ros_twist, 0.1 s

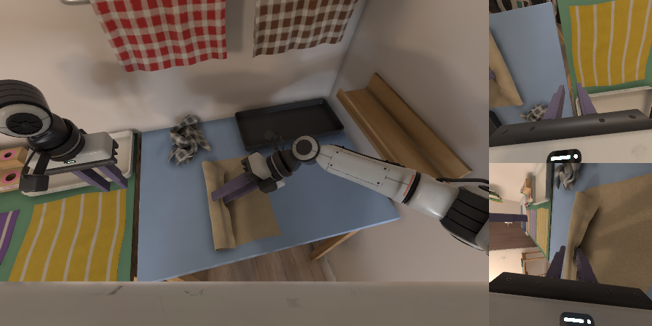R 393 65 36, -20 81 -55, 11 -54 -83, 27. L 392 316 110, 8 2 -100, -22 98 0, 30. Base. Head 0 56. Camera 141 0 574, 56 0 -83, 0 -100 0

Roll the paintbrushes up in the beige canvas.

right_twist: {linear: {x: 0.013, y: -0.026, z: 0.028}, angular: {x: -0.05, y: 0.00, z: 0.00}}
right_gripper: {position: 0.027}
left_twist: {linear: {x: -0.005, y: -0.005, z: 0.000}, angular: {x: 0.00, y: 0.00, z: 0.00}}
left_gripper: {position: 0.030}
cmd_vel: {linear: {x: 0.000, y: 0.000}, angular: {z: 0.00}}
head: {pan: 0.00, tilt: 0.00}
